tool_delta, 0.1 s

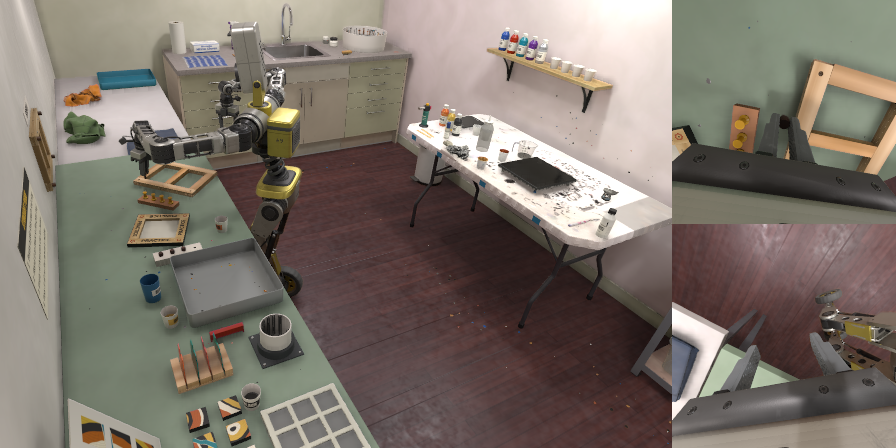R -503 976 2291, 0 100 0, 95 0 -30, 70. L -775 995 1797, -13 99 3, 27 0 96, 14. Base. Camera 1097, 3 56 83, 100 -6 0

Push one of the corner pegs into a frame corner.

R500500500 L524561503500501500486 B500500500
